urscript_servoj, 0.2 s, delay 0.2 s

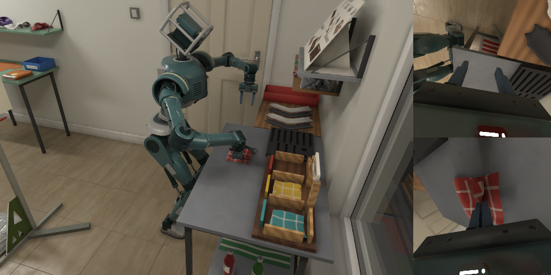R joints 66 60 -91 109 -81 50 -144, 395 -153 788, -2 57 -82, 4 -82 -57, 2. L joints 67 73 -66 128 -88 88 -36, 347 260 903, 0 -17 -99, 100 1 0, 60. Torso joints 343. Base. Camera 573 -1355 1629, -24 82 -52, 95 30 2
servoj([1.1532, 1.0419, -1.5820, 1.9108, -1.4146, 0.8675, -2.5047]) # right
rq_move(249) # right
servoj([1.1669, 1.2775, -1.1570, 2.2279, -1.5432, 1.5297, -0.6361]) # left
rq_move(116) # left
set_torso([0.343])
set_base([0.000, 0.000, 0.0000])

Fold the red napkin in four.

servoj([1.1565, 1.0399, -1.5809, 1.9148, -1.4159, 0.8687, -2.4966]) # right
rq_move(224) # right
set_base([0.000, 0.000, 0.0001])
